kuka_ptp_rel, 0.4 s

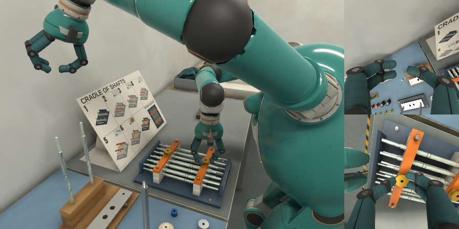R joints 99 3 -72 95 77 -96 90, 281 170 84, 1 -1 -100, 94 34 0, 19, tips 0 -20 145, 12 16 146, -12 17 146. L joints 138 84 -101 79 -82 78 -99, 615 410 411, 51 10 -86, -43 -83 -35, 19, tips 0 18 129, 12 -17 131, -12 -17 130. Torso joints 439. Base. Camera 153 796 554, 34 -83 -43, -93 -38 1

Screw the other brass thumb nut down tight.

R: PTP_REL {A1 -0.38, A2 -0.14, A3 0.37, A4 0.30, A5 -0.78, A6 -0.59, A7 6.89}
R: GRIP(3.2)
R: SET_index({index_x 0.0, index_y 1.0, index_z 1.4})
R: SET_middle({middle_x 0.0, middle_y -1.4, middle_z -0.4})
L: PTP_REL {A1 0.01, A2 -0.06, A3 0.00, A4 0.01, A5 -0.02, A6 0.02, A7 0.07}
L: GRIP(18.6)
